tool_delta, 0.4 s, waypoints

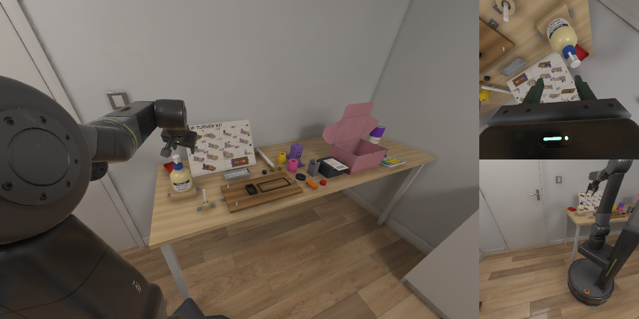R -225 295 577, -18 78 59, -97 -25 4, 62. Head -49 31. Camera 1361, 0 51 86, 100 0 0

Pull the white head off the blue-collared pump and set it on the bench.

R507552558507498461500
